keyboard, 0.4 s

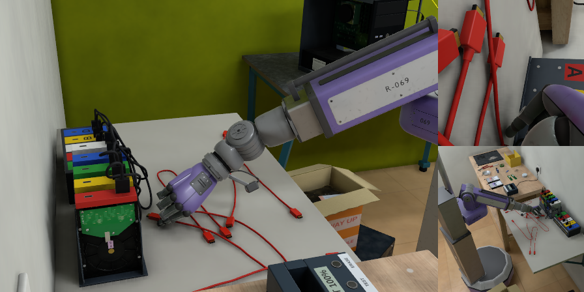R -100 591 891, -66 69 29, -36 5 -93, 8, tips 15 28 122, 15 67 123, 7 37 87, -9 32 79, -18 32 70. Base. Camera 604, 1 43 90, 100 -2 0

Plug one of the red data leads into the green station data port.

> a16 w6
